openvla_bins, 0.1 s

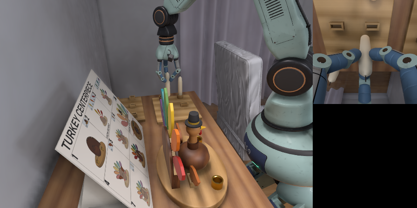R 49 -111 902, 5 88 47, -92 -14 37, 14, tips 0 -14 146, 14 8 146, -14 7 145. Base. Camera 481, -6 -88 -47

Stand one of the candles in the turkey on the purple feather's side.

133 135 112 128 128 128 0 128 128 128 128 128 128 128 128 128 128 128 128
